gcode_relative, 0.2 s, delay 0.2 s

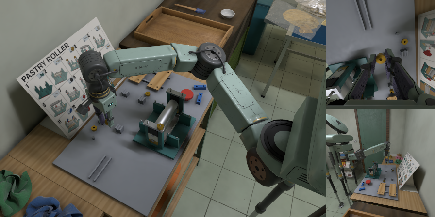R 759 59 143, 1 0 -100, 97 -24 1, 21. Camera 345 428 845, 29 -56 -77, -88 -47 0

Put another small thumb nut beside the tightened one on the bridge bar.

G91 G1 X-22.1 Y-7.8 Z14.2 A0.1 B0.1 C15.6 S15.2
